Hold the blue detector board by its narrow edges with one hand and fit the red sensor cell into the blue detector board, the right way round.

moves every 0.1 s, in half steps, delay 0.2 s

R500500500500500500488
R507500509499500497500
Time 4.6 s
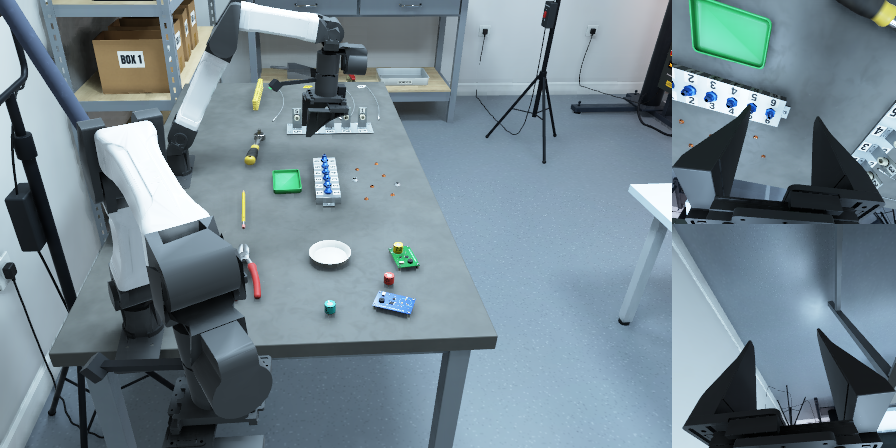C532 R462644354498600501489499599075 L485644589499600499486501599075

R519498524498502495500
R538504549496506492500
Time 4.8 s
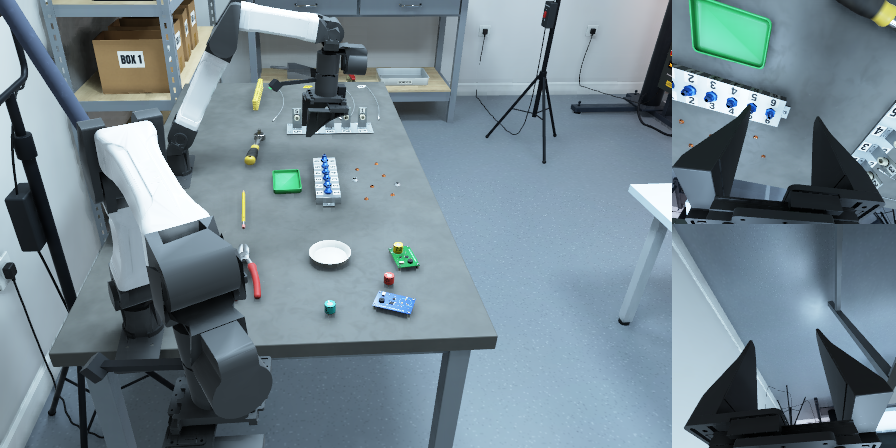C532 R462644354498600501489499599063 L485644589499600499486501599075

R559508580495510490500
R583510608494514487500
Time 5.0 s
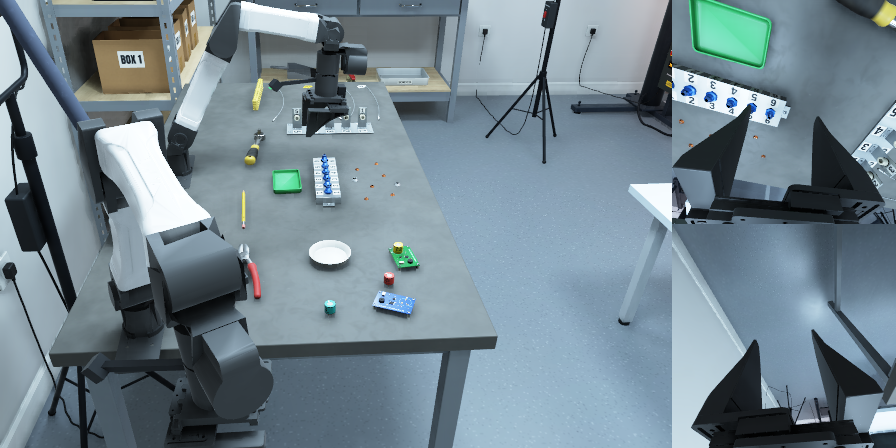C532 R463645356498600501489499599063 L485644589499600499486501599075

R602510625493518483500
R614512633491524482500
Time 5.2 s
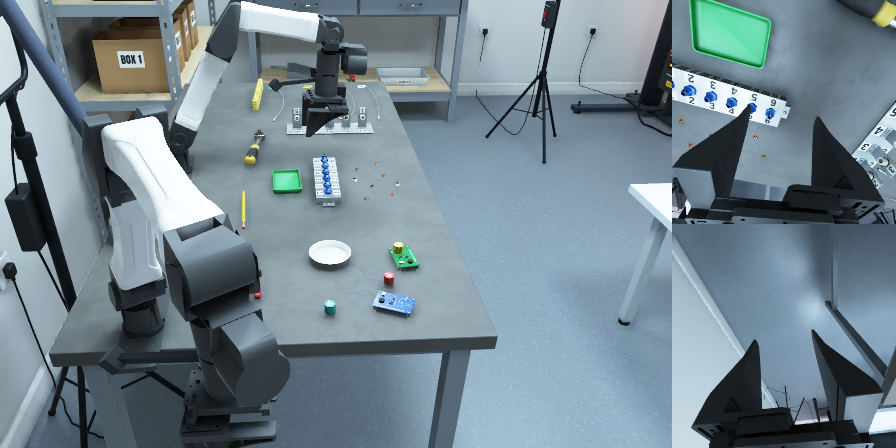C532 R467646363499600501489499599063 L485644589499600499486501599075

R617512637490530481500
R617520639489534483500
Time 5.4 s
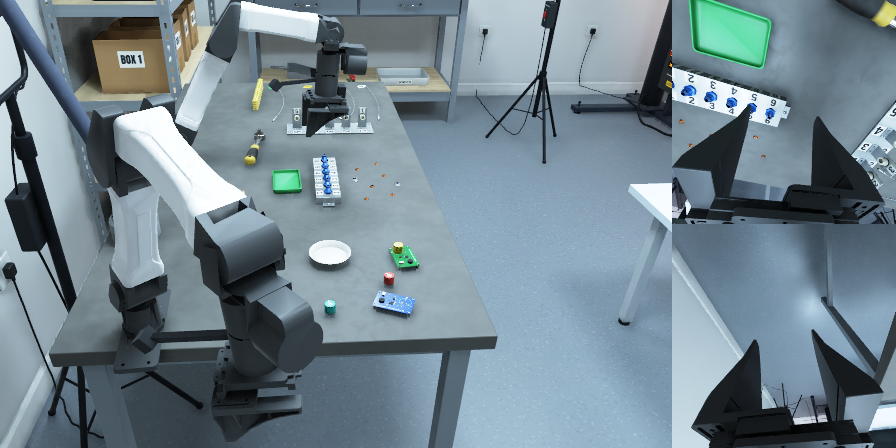C532 R475648372501600500490500599063 L485644589499600499486501599075

R617534639492536487500
R619538639492538487500
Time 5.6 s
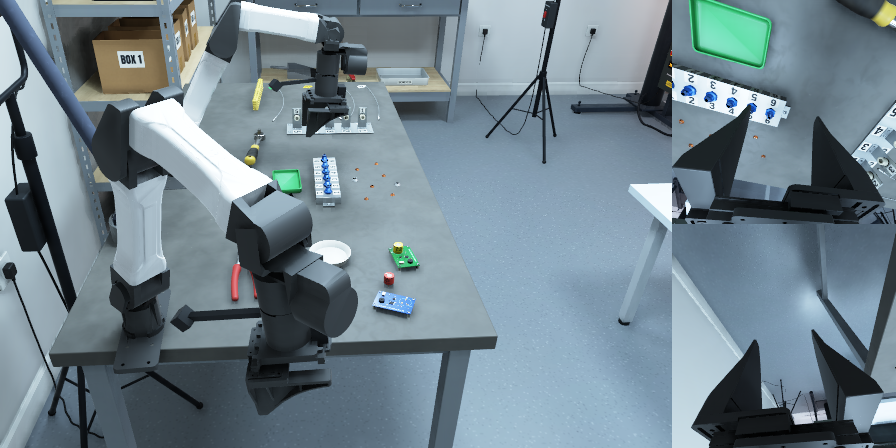C532 R482649380503600498492502600063 L485644589499600499486501599075

R626534637491538484500
R625536639491538484500
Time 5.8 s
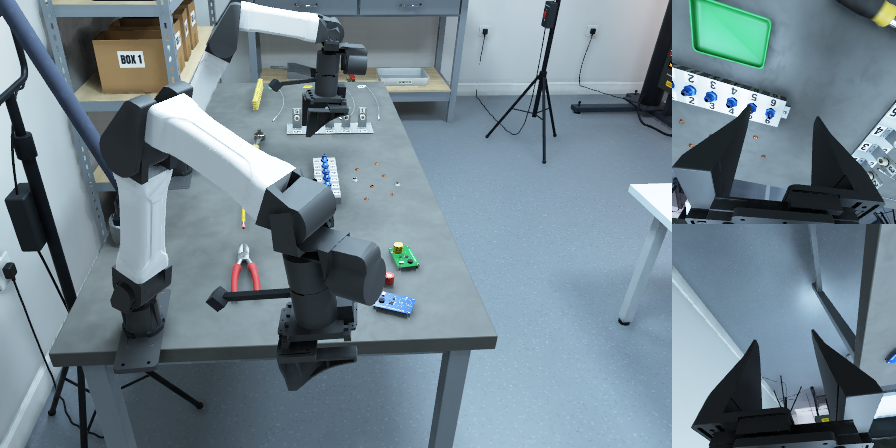C532 R490650391506600497496503600063 L485644589499600499486501599075

R622536641491538484500
R619528637491538482500
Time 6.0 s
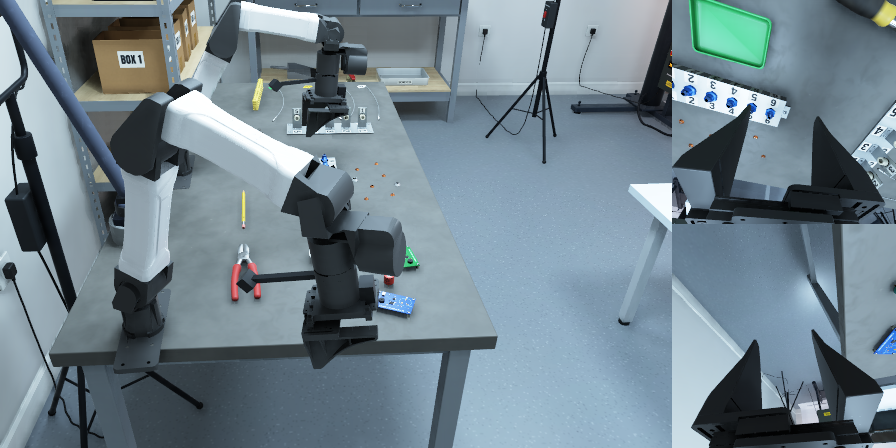C532 R499652402509600495501505600063 L485644589499600499486501599075

R612526635493536485500
R598526626491536488500
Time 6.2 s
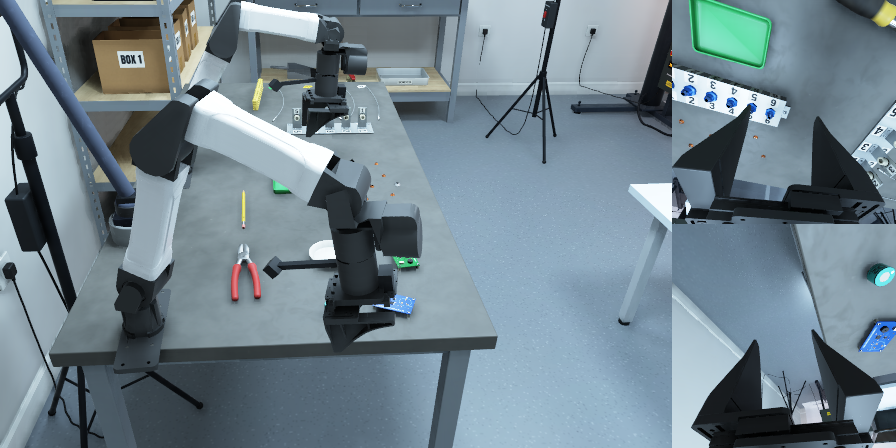C532 R507655413510599493506506600063 L485644589499600499486501599075

R585528613493532491500
R571526595492530493500
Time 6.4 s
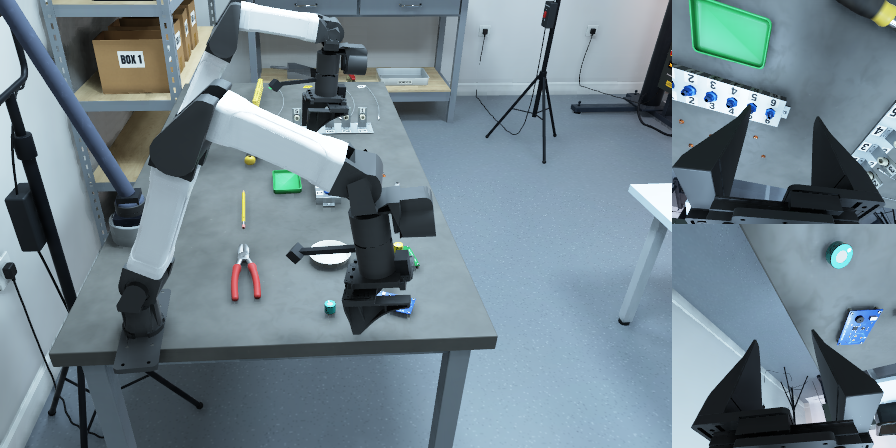C532 R515656423514599491511507599063 L485644589499600499486501599075

R556522575494526494500
R544516556
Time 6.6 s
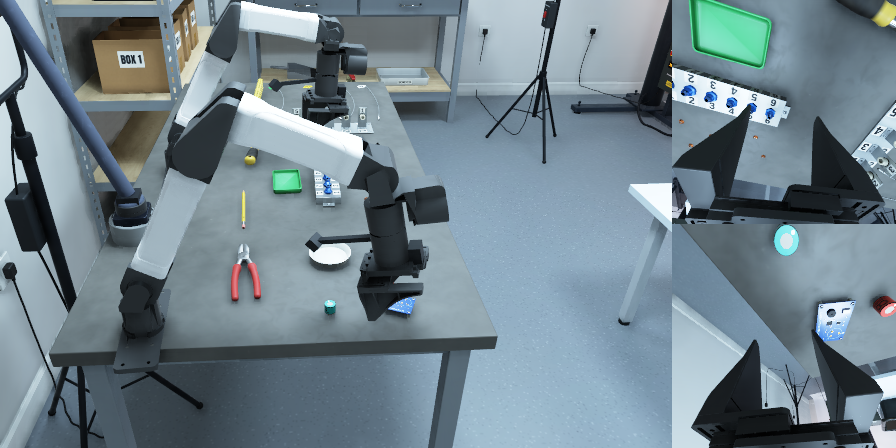C532 R522659434516598489518508598063 L485644589499600499486501599075

R532512537
R518510521496512501500
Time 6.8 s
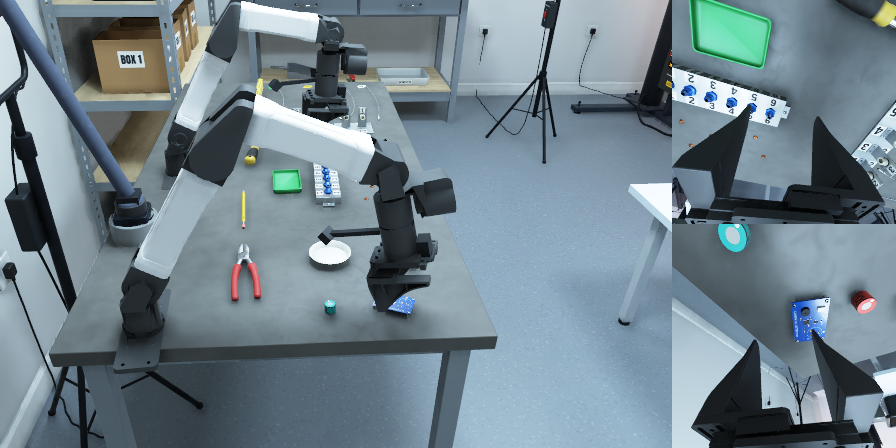C532 R526660438517598488521508597063 L485644589499600499486501599075

hold
hold
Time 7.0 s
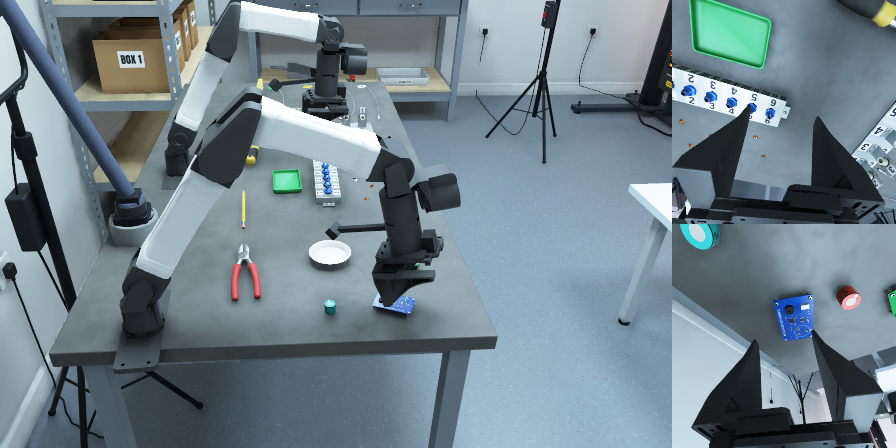C532 R529660442518597487524508597063 L485644589499600499486501599075

hold
R501512503
